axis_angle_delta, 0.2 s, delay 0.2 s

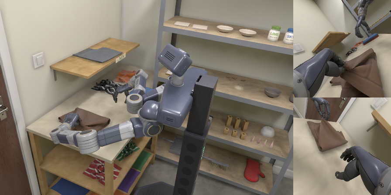R 453 -173 935, 8 4 -100, 89 45 9, 50, tips 15 14 125, 21 79 126, 4 79 125, -13 80 122, -27 82 110. L 584 125 898, 17 -68 -71, -17 69 -70, 0, tips 11 -40 124, 22 -49 125, 1 -53 127, -13 -47 122, -28 -49 109. Base. Camera -247 1123 1837, 32 -80 -50, -91 -41 7

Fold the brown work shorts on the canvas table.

right position: 0.0 0.0 0.0; gripper: 5.0; thumb: 0.0 0.0 0.0; index: 0.0 0.0 0.0; middle: 0.0 0.0 0.0; ring: 0.0 0.0 0.0; little: 0.0 0.0 0.0
left position: 0.1 -0.8 -0.9; rotation: 0.43 0.19 0.88 12.7; thumb: 0.9 -3.8 -2.1; index: -0.3 2.1 -1.0; middle: 0.4 1.5 -0.8; ring: 0.0 0.0 0.0; little: 0.0 0.0 0.0
base: 0.0 0.0 0.0
